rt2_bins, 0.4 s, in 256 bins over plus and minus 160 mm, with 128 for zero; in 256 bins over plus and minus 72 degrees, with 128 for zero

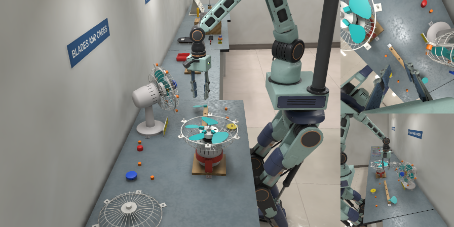R 424 89 231, -2 0 -100, 91 -41 -2, 45. Base. Camera 376 1495 863, 12 -88 -46, -99 -11 -6

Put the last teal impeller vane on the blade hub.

0 126 49 88 127 129 85 172 128 128 128
